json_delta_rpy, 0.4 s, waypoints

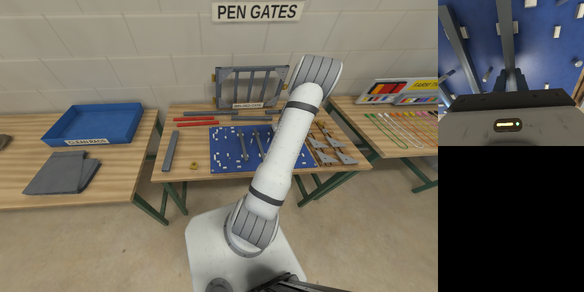R 448 -393 44, 0 0 -100, -25 -97 0, 20. Base. Camera -4 126 708, 60 -20 -78, -31 -95 0

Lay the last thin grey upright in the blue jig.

{"arm": {"position": {"x": 0.0, "y": 0.0, "z": -20.0}, "rotation": {"roll": 0.0, "pitch": 0.1, "yaw": 0.1}, "grip": 0.00}}
